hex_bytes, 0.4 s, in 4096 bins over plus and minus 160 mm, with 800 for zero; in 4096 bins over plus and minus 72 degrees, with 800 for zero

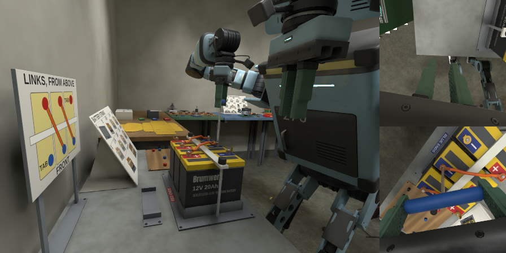R 113 32 638, 0 100 1, -34 0 -94, 99. L 170 20 292, 0 100 1, -11 -1 99, 20. Base. Camera 352, 1 19 98, 100 -5 0

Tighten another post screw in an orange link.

7F1808801804805D89309800800800800800800D1E800800800
